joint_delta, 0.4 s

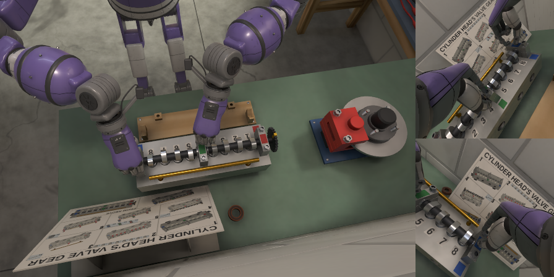R joints 104 32 -87 89 55 -66 55, 610 -73 159, 0 1 -100, 99 16 0, 10, tips 15 30 125, 16 67 126, 7 43 74, -10 40 66. L joints 98 45 -79 102 60 -62 35, 561 111 159, 1 0 -100, -90 43 -1, 10, tips 14 -30 124, 14 -68 126, 6 -43 74, -10 -40 66. Torso joints 472. Base. Camera 843 50 868, -35 9 -93, 19 98 3

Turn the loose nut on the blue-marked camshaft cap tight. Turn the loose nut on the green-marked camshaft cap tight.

R504472496422519520458498t500500500i499496499m500500500r500501500 L501457502445507504482498t501500500i501505499m500500500r500500500 B500500499
